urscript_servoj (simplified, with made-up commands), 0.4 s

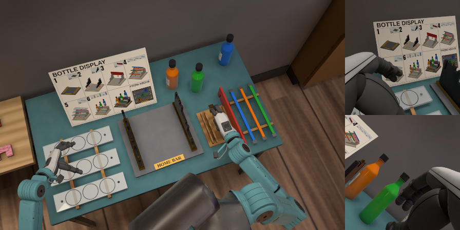R joints -16 34 0 124 -15 -28 46, 467 -328 154, 64 -4 -77, 77 -2 64, 31, tips 15 24 124, 21 70 125, 5 70 125. L joints 15 55 -3 116 75 -60 36, 474 264 241, 0 -64 -77, -100 1 0, 96, tips 15 12 123, 21 -106 124, 4 -106 125. Torso joints 314. Base. Camera 32 51 1493, 35 -15 -93, -37 -93 1
right: servoj([-0.2789, 0.5889, 0.0022, 2.1717, -0.2642, -0.4968, 0.8108])
right: rq_move(172)
right: set_thumb([0.015, 0.024, 0.124])
right: set_index([0.021, 0.070, 0.125])
right: set_middle([0.005, 0.070, 0.125])
left: servoj([0.2555, 0.9519, -0.0492, 2.0192, 1.3119, -1.0390, 0.6220])
left: rq_move(0)
left: set_thumb([0.015, 0.012, 0.123])
left: set_index([0.021, -0.106, 0.124])
left: set_middle([0.004, -0.106, 0.125])
set_torso([0.314])
set_base([0.000, 0.000, 0.0000])

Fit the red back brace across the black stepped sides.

right: servoj([-0.2532, 0.2080, 0.1460, 2.1995, -0.3930, -0.6952, 1.0337])
right: set_middle([0.005, 0.069, 0.125])
left: servoj([0.2582, 0.9537, -0.0488, 2.0222, 1.3116, -1.0416, 0.6260])
set_torso([0.312])
